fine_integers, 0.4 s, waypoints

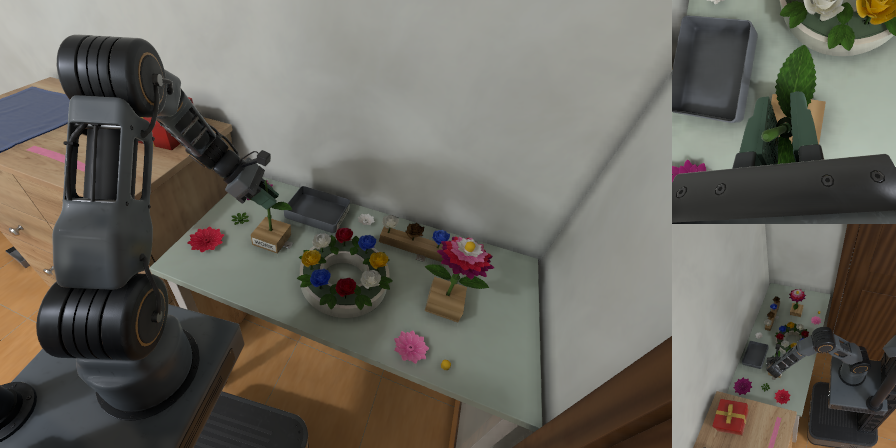R 510 -26 149, 12 -70 -71, -99 -17 0, 15. Camera -111 -340 720, 71 16 -69, 26 -96 5
51041,-2575,14913,19264,-16263,8008,1524

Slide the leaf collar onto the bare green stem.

51016,-2537,11997,19277,-16262,8015,735
